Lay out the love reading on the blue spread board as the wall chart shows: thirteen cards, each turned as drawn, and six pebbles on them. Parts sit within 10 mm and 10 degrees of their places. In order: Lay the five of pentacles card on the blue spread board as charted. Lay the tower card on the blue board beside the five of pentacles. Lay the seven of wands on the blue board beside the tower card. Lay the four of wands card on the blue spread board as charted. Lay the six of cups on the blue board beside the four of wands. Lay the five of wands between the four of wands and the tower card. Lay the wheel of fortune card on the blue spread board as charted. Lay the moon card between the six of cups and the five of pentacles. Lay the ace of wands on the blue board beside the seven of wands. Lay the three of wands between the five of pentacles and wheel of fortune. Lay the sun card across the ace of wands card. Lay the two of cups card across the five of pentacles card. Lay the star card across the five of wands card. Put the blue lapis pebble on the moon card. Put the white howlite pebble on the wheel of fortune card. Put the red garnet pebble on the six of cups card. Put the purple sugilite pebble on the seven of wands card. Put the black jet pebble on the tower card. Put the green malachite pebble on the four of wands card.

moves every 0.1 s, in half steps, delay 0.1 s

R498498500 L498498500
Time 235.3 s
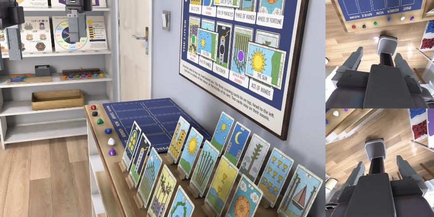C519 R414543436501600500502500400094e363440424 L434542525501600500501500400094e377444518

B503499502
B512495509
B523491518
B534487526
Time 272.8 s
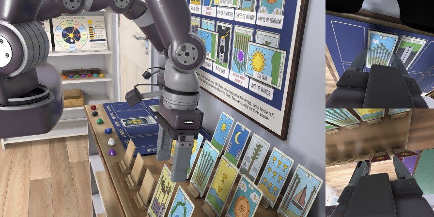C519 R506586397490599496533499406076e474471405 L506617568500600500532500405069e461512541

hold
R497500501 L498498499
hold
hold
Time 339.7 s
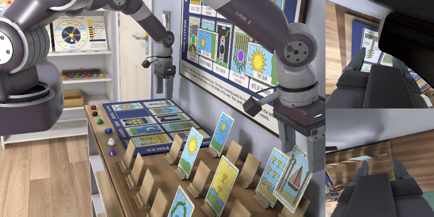C519 R569576399525596510529502404070e494489403 L504605581504600498546496411078e456506548

R443478619526538514500 L490458407482444492500
R448494632528544520500 L491462410478442494500
R451498631529548524500 L493464413476442495500
R451498631530552527500 L493464415473442496500
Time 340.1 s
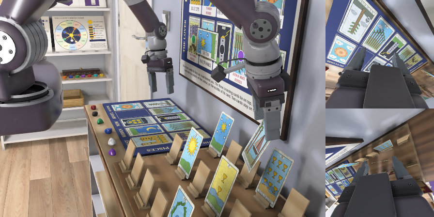C519 R556570425520596521495523403070e485478414 L502596560514598489579482442078e452488539

R448498632528552530500 L491462414471444500500
R445498631526552534500 L490462416470446504500
R440498626523552537500 L491462414469446506500
R428502619519550540500 L490462412467446509500
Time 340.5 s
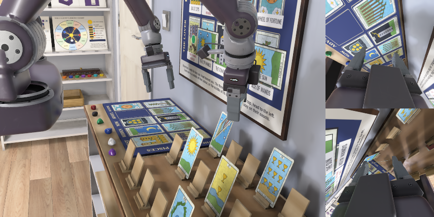C519 R547570450511594532458534416070e484477422 L500589544520595478594475478078e449481534

R413506608517548541500 L489460409466448511500
R398510594512544541500 L490460407467452515500
R386512582508540541500 L489462405468458518500
R383512572502532538500 L490468407472468518500
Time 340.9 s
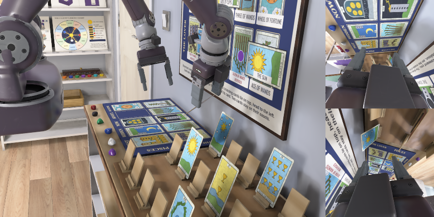C519 R526572475495591542420521444070e479475433 L498580522524590463596485525078e445472524

R389512566499526535500 L491476414477476516500
R414510549497518525500 L495494438485486513500
R442508531498510514500 L500508462492494507500
R469504514500502509500 L501508483
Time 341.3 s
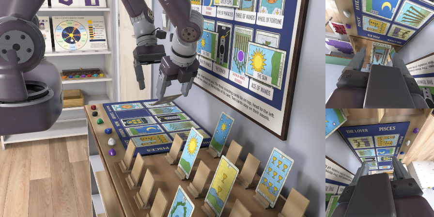C519 R505575487484589542409503459070e474474440 L497577507521587455591500541078e446471519

L501502494
hold
hold
hold
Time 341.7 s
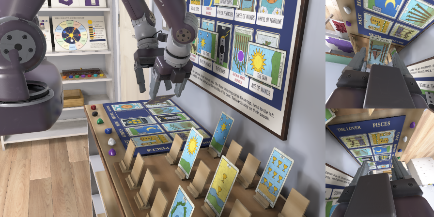C519 R503576489481589542409500459070e474474440 L497578506520587454591500541078e446472519

L499512493499502497500
L500528485500504496500
R498498499 L505536480
L506534478
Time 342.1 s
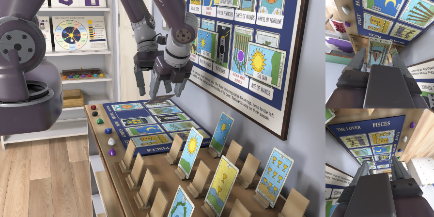C519 R503576489481589542409500459070e474474440 L498582504521586454592499539078e449475519

L502522486
L501506494498500499500
hold
hold
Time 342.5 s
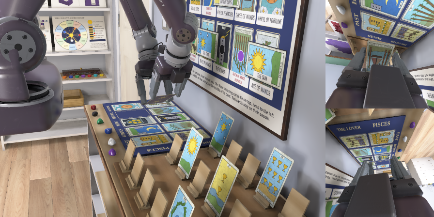C519 R503576489481588543409500459070e474474440 L499586501521586453592499539078e451477518

hold
L498500499500500500490
hold
hold
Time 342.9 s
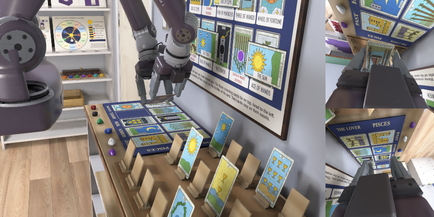C519 R503576489481588543409500459070e474474440 L499586501521586453592499539078e451477518

hold
hold
hold
hold
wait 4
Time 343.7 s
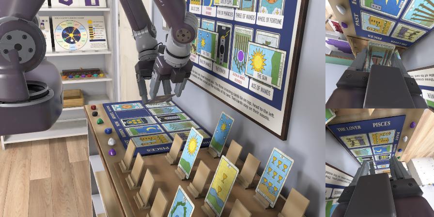C519 R503575489481588543409500459070e474474440 L499586501521586453592499539069e451477518

hold
R496498500500500500517
hold
R498498499
R501496498 L496494500
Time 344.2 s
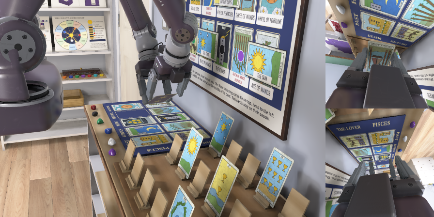C519 R503575489481589543409500459087e473474440 L499586501521586453592499539069e451477518

R502482490 L491476511501500498500
R508468477500496496500 L486462526505502494500
R518468456499480482500 L478482558518520484500
R526478439497462468492 L470510585532542477500
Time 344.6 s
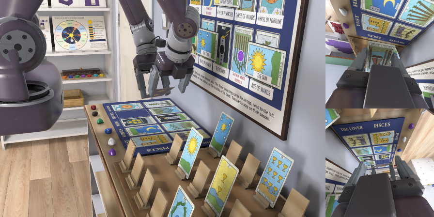C519 R505571485483589542410503456087e472472438 L497581506523586455593494537069e448474519

R529492436492450464500 L471528588537554477500
R527504442490444465500 L476532581540560481500
R525508445487442466500 L477534575539564487500
R524508447484440468500 L476532568537566491500
